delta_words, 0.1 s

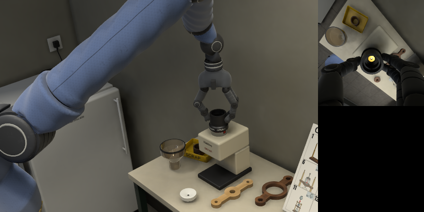R 116 749 1380, 1 100 -1, 98 -1 -21, 48, tips 0 -35 176, 15 35 178, -15 36 178. Camera 1008, -5 45 89, 99 12 0

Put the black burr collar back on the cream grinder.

R down 1 cw 6 close 15t500525492i500479494m500479494
